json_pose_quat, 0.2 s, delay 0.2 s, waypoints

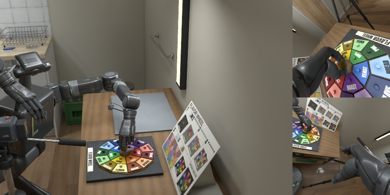R 267 -275 393, -1 1 -100, 100 0 -1, 96, tips 15 -12 123, 21 106 124, 4 106 125, -13 107 122, -28 104 102. L 525 63 73, -1 1 -100, -10 99 1, 22, tips 15 -27 124, 24 -64 126, 6 -64 125, -10 -43 56, -22 -41 51. Base. Camera 1021 -1233 997, -25 87 -43, 96 28 -1
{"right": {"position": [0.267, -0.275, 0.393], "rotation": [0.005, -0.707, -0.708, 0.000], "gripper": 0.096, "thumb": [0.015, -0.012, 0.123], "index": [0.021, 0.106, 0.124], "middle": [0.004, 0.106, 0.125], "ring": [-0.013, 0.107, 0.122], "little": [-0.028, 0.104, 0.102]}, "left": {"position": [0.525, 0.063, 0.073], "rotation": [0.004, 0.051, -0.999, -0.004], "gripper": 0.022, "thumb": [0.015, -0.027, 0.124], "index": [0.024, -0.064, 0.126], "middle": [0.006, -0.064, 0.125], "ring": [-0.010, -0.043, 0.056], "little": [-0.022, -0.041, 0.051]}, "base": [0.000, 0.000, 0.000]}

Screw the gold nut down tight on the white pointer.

{"right": {"position": [0.266, -0.274, 0.394], "rotation": [0.001, -0.707, -0.707, 0.000]}, "left": {"rotation": [0.003, -0.379, -0.926, 0.001], "gripper": 0.008, "thumb": [0.016, -0.036, 0.122], "index": [0.023, -0.056, 0.124], "middle": [0.006, -0.060, 0.124], "ring": [-0.010, -0.042, 0.056], "little": [-0.021, -0.041, 0.051]}}
